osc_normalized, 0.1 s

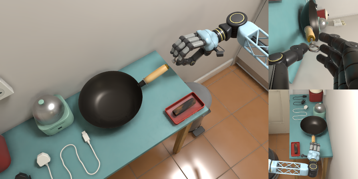R 769 85 138, -39 90 -21, 13 28 95, 27, tips 0 -24 175, 30 20 177, 0 26 178, -30 20 177. Base. Camera 189 244 894, 50 5 -86, -3 -100 -7

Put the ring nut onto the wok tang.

[-0.007, 0.010, -0.002, 0.000, 0.000, 0.000, 0.84, 0.000, 0.000, 0.000, 0.000, 0.000, 0.000, 0.000, 0.000, 0.000, 0.000, 0.000, 0.000, 0.000, 0.000, 0.000]
